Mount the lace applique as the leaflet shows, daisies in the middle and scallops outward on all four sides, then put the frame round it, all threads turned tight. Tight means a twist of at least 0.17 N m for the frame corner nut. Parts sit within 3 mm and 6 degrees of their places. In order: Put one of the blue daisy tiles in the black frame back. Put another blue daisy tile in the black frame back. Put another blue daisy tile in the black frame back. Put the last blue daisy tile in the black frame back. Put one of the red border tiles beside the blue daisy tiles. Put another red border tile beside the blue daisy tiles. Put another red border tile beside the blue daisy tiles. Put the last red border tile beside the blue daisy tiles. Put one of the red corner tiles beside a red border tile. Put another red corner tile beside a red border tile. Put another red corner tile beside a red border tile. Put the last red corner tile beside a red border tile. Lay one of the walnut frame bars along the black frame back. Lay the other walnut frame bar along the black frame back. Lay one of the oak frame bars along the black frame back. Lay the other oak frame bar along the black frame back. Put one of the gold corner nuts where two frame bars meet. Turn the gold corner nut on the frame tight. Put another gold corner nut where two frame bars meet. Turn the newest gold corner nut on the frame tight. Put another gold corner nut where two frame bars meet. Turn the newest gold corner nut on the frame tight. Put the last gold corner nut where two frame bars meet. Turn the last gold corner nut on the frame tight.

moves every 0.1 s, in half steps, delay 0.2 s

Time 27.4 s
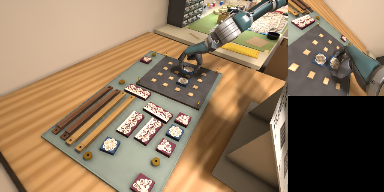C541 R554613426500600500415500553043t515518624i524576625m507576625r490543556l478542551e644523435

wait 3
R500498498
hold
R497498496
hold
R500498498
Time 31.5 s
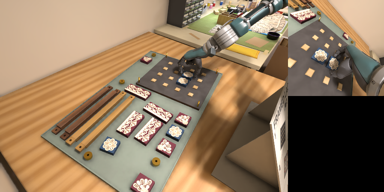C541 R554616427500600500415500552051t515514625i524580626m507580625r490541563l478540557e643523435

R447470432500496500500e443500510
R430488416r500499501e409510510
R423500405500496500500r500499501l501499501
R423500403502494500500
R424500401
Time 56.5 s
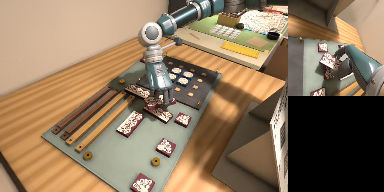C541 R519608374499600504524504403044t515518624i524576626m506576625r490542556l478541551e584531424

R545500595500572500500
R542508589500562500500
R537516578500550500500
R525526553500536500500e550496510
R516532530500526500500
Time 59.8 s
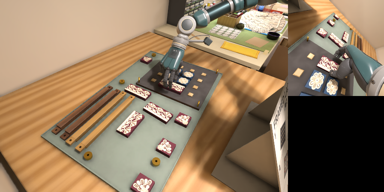C541 R532613403503600500446502416051t514514624i524580626m507580625r490543556l478541551e613529435

R457496401495508505500r500499504l501499504
R458500399495508507500r500500504l500500503
R464504408497508506500r500500502l500500502e443502483
R467510422497506504500r500500502
R477520445497504504500r500500502
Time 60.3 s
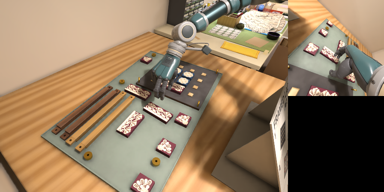C541 R520610377498600496440495420052t515513624i524581626m507581625r490541563l478540558e600528432

R488528467498504502500r500500502l501500501
R496522482r500499501
R501512490r500499501
R501504496
hold
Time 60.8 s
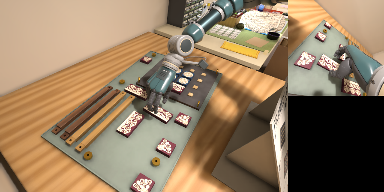C541 R517616368496600494438493422052t515513624i524581626m507581625r490540566l479540559e593531429

hold
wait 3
R500512498
R500524498
R499526496
R501522496
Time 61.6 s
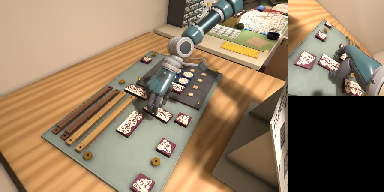C541 R516618369496600495438493422052t515513624i524581626m507581625r490540566l479540559e593533428

R502516498
R502510498
hold
hold
hold
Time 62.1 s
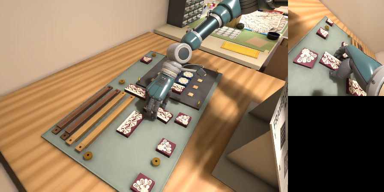C541 R516622368496600494438493422052t515513624i524581626m507581625r490540566l479540559e592535428

Rt500506500i500494500m500494500
Rt500511500i500489500m500489500
Rt500504500i500498500m499498500
Rt500508499i499499499m499498499r500500497l500500498
Rt501513498i499497499m499497498
Rt501511498m500495498r500500497l501500497
Rt501512498i500493499m500493498r500500497
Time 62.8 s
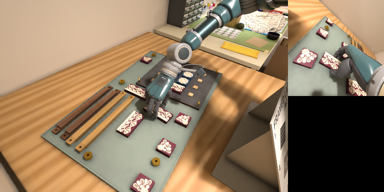C541 R516622368496600494438493422045t515517625i524577625m506577626r490540564l479540558e592535428

Rr500500497l501500498
Rr500500497l500500498
Rt500511498r500500497l500500498
R502486498
R502466498r500501498l500501498e503478506
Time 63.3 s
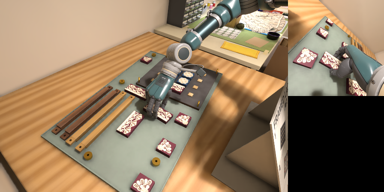C541 R516622368496600494438493422043t515518624i524577625m506577625r490540560l479540554e592535428

R507448507e518468514
R518438526e539468521
R533444554500498500500t501512498m500494499r499501498l500501499e562476526
R549466582500496500500e580492526
R558488601500494500500e590502522
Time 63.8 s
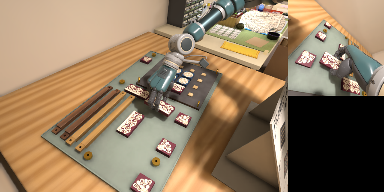C541 R518611373496600495438493422044t515518624i524576625m506576625r490541558l479541552e600528432

R561498609500494500500r500502499e583504515
R561498607500494500500e576500510
R561498607500494500500e563498506
R561500607500494498500e555498503
R561500609502494500500e547494502
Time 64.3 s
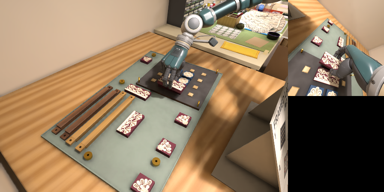C541 R534608401495600494442492419043t515518624i524576625m506576625r490543556l478542551e622527436

R561500607502494500500
R558498605500494500500
R555502598
R550508586502496500500
R539518567
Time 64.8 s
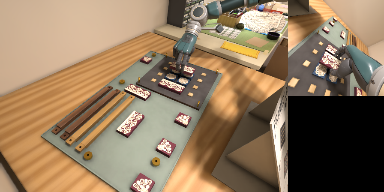C541 R549608430496600493446492416043t515518624i524576625m506576625r490543556l478542551e632527436

R526530541
R513530520
R507520507
R502508502
hold
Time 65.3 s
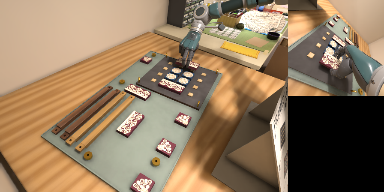C541 R557615444496600494447493415043t515518624i524576625m506576625r490543556l478542551e631529436

hold
hold
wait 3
R501504496502498500500
R501512496
R501516496502500498500
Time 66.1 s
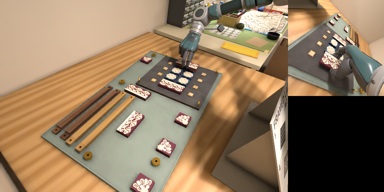C541 R557616444496600495448493415043t515518624i524576625m506576625r490543556l478542551e630529436

R502514498
R501510496e490500499
R501508496
hold
hold
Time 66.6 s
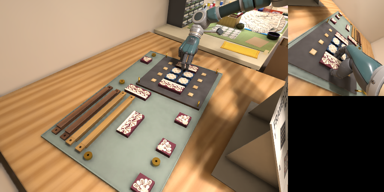C541 R557619444497600495448494415043t515518624i524576625m506576625r490543556l478542551e629530436

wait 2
R502500498t500509499i499496500m500496500
R502500500t500503500i500499500m500499500
R502498500t500499500i500501500m500501500
R502494500t500499500i500501500m500501500
R502480500t500498500i500502500m500502500
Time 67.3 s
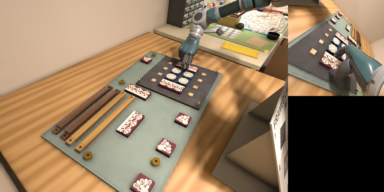C541 R557620444497600495448494415045t515516624i524577625m507577625r490543556l478542551e628530436

R499464496500502500500t500498500i500502500m500502500
R487454478500510500500t500498500m500502500r500499501l500500501
R472456455500518500500r500498504
R452472428500528500500i500501500m500501500r500499503l501498505
R438490409500536500500r500499506l500499503
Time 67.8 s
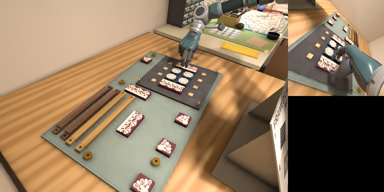C541 R554611440497600495442494419050t515514624i524579625m507579625r490542557l478542552e633527436

R430498400500542500500r500499505
R431500402500546502500r500500504l500500502e480492503
R443498419500542502500r500500502e474484503
R457496437500534502500r500500502
R465498446500530500500l500500502
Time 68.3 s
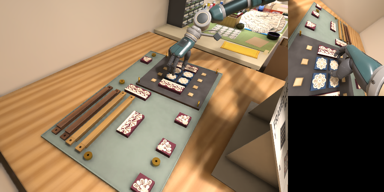C541 R537610417495600497417494445051t515514624i524580625m507580625r490541564l478540557e630525436

R467500448498528500500
R467500448498528500500r500500501
R469500448500528500500e471516498
R469498450500528500500l501499501e477536495
R469500452500528500500e481544494
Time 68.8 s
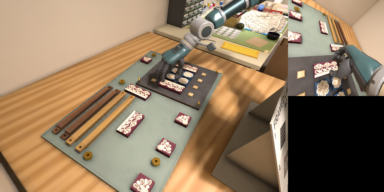C541 R527610403494600498405494468051t515514624i524580625m507580625r490540566l478540559e621524436

R458500439500534500500e464562487
R441500417502548500500e434578476
R430500400502556502500e404580462
R426498397501556504500e384570447
R428498397500554502500
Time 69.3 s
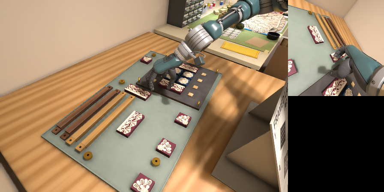C541 R514610385494600500400494505051t515514624i524580625m507580625r490540566l479539559e606541431

R430498400502548500500
R437502405502540500500
R443506417502532502500e408532415
R457516437502524502500
R472526459500518500500
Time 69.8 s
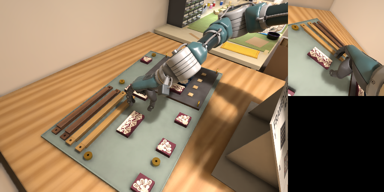C541 R496611359494600503411493545051t515514624i524580625m507580625r490540566l479539560e576555410

R487526478500510500500
R494516489
R499508494
R502502498500500500500
hold
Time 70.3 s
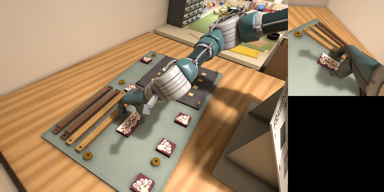C541 R492616354494600504415493552051t515514624i524580625m507580625r490540566l479539560e571559401

hold
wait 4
R496510499
R490522499
R494526499
R498522498
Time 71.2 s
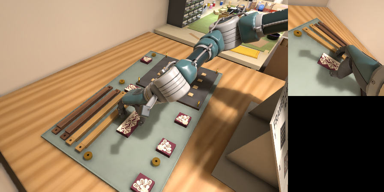C541 R491618354494600504415493552051t515514624i524580625m507580625r490540566l479539560e571560400

R502514498
R502508498
hold
hold
hold
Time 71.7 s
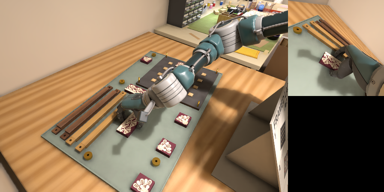C541 R490622354494600504415493552051t515514624i524580625m507580625r490540566l479539560e571562400

Rt500506500i500494500m500494500
Rt500511500i500489500m500489500
Rt500505500i500498500m500498500r500500499
Rt501509499i499499500m500499499r500500497l500500498
Rt501513498i499497499m499497498l501500497
Rt501511498r500500497
Rt501512498i500492499m500493499r500500497l501501497
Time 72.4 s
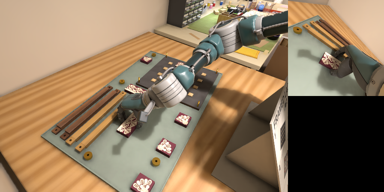C541 R490622354494600504415493552044t515518625i524577626m507577625r490540564l479539558e571562400

Rr500500497
Rr500500497l500500498
Ri499493499r500500497l500500498
R502488498
R502470498r500501497l500501498e493482507
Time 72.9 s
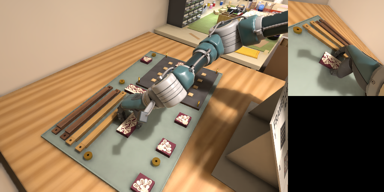C541 R490622354494600504415493552043t515518624i524576626m507576625r490540560l479540555e571562400

R509450505
R524440517
R547446534t500512498r499501499l500501499
R572468555
R590488569e580482574
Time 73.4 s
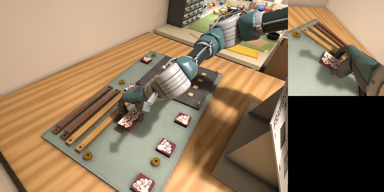C541 R494611357494600504415493552043t515518624i524576626m507576626r490541557l479541552e574556407

R596498572r500502499e590478573
R594498572e598476566
R594500572e605472559
R596500572e610464554
R596500572e613454548
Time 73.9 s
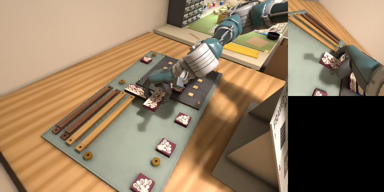C541 R518608376494600504415493552043t515518624i524576625m507576626r490543556l478542551e599550425

R596500572
R594500572
R594500572
R592498572
R586502567
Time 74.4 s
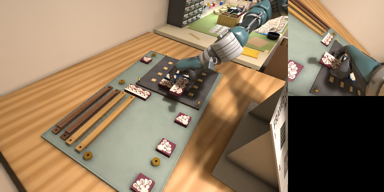C541 R543609396494600504415493552043t515518624i524576625m507576626r490543556l478542551e631537435

R576510556
R558520543
R538530527
R520530513
R509518505
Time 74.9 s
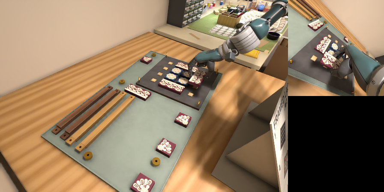C541 R563612411494600503415493552043t515518624i524576625m507576626r490543556l478542551e649524433

R504508501
hold
hold
R500498498
hold
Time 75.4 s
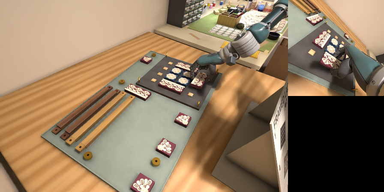C541 R564615413494600503415493552043t515518624i524576625m507576626r490543556l478542551e649524433

Rt502512498m499493498
hold
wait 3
R497502496
R493508495
R495512495502498498500
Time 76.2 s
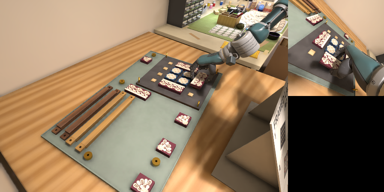C541 R564615413494600503415493552043t516517624i524576625m506576625r490543556l478542551e649524433

R499514496
R502512498500500500500t500513498m500494499
R502508500
hold
hold
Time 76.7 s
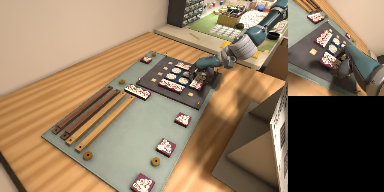C541 R563619413495600503415494552043t515518624i524576625m506576625r490543556l478542551e647527434

hold
R500500498
Rt500507499i500497499m500497499
R501500496t500501500i500499500m500499500
Rt500499500i500501500m500501500
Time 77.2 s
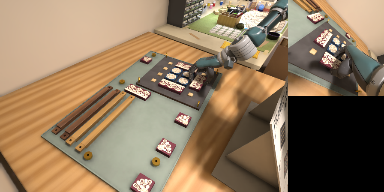C541 R563619413495600504415494552043t515517624i524576625m506576625r490543556l478542551e647527434

R503498496t500499500i500502500m500502500
R503490496t500498500i500502500m500502500
R503474496500502500500t500497500i500502500m500503500
R489460495500508500500i500502500
R464454491500522500500r500498502l500499502
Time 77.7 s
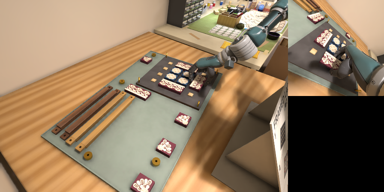C541 R564618412495600503415494552048t515516624i524579625m506579625r490543556l478542551e648526434

R433464483498538498500r500499504l501497503
R406482478497556496500r500498507l501498505e380576506
R388494475497570496500l500499503e340586493
R383498471498578498500r500500503l500500502e327582473
R385498471496584499500r500500502l500500502
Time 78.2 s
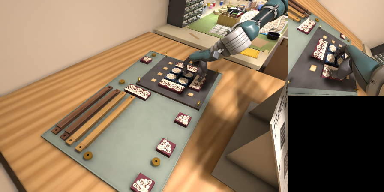C541 R548610409497600503437496577052t515513624i524581625m506581625r490541561l479539555e625539434

R389498472496586499500r500500502
R391498472496584499500r500500502l501500502
R391498472496580501500r500500502
R396500474498574500500r500499501l500500502e374516406
R404504476498562500500l500500501e389500406
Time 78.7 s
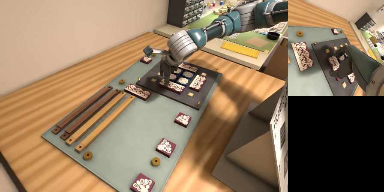C541 R518610402500600499509501600052t515513624i524581625m506581625r490541565l479539558e584555415

R423510482498546502500
R450522488500532502500
R473526494500520502500
R488518498500510502500
R496508499
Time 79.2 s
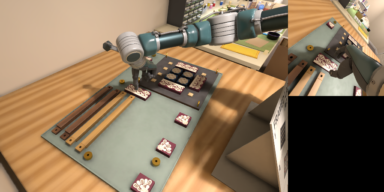C541 R497613397499600497552503585052t515513624i524581625m506581625r490540566l479539559e564555395

hold
hold
hold
hold
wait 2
R501508506
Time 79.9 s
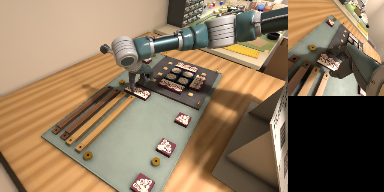C541 R496615397498600497554503584052t515513624i524581625m506581625r490540566l479539559e563555394

R500516514
R501520510
R502520502
R502518498
R502512498
R500506498
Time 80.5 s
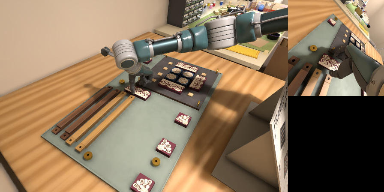C541 R495620399498600497554503584052t515513624i524581625m506581625r490540566l479539559e563557393

R502502498
R504500499
R504500503
R502498500
R499498494
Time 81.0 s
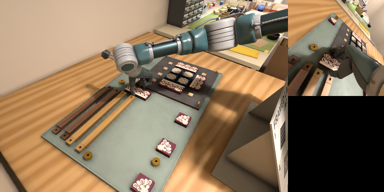C541 R496621399498600497554503584053t515513624i524581625m506581625r490540566l479539559e563557393

R499500492
R499504496
hold
hold
hold
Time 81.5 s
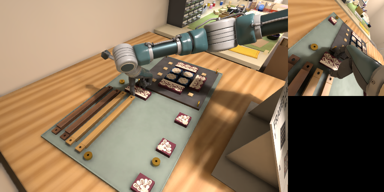C541 R495622399498600497554503584052t515513624i524581625m506581625r490540566l479539559e563558392

Rt500505500i500494500m500495500
Rt500511500i500489500m500489500
Rt500504500i500498500m500498500
Rt501508499i499499500m500499499r500501498l500500498
Rt501512498i499497499m500497498r500500497l501500497
Rr500500497
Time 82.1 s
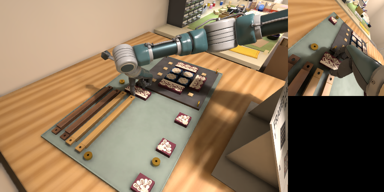C541 R495622399498600497554503584045t515516625i524577626m506577626r490540566l479539559e563558392

Rt500511498i500493499m500493499r500500497l501501497
Rr500500497
Rr500500497l500500498
Rt501512498r500500497l500500498
R502488498
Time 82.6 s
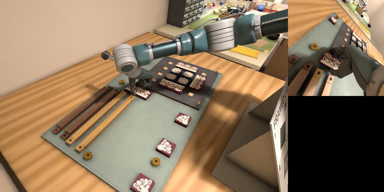C541 R495622399498600497554503584044t515518624i524576625m507576625r490540561l479540555e563558392

R502470498r500501498l500501498
R507450505500490502500
R514438516500470500500e528476557
R529444535500452500500i499494499r499501498l500501499
R543462549500438500500
